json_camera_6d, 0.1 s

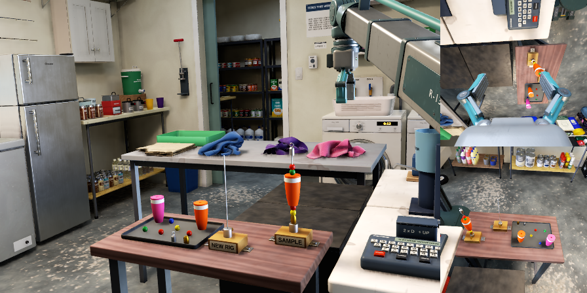R 332 -119 1146, 5 98 17, -46 17 -87, 96. Camera 1229, -5 -99 -16
{"arm": {"position": [0.332, -0.119, 1.146], "rotation": [0.887, 0.036, -0.461, -0.459, 0.171, -0.872], "gripper": 0.096}}

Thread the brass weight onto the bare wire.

{"arm": {"position": [0.281, -0.113, 1.149], "rotation": [0.834, 0.099, -0.542, -0.551, 0.168, -0.817], "gripper": 0.096}}
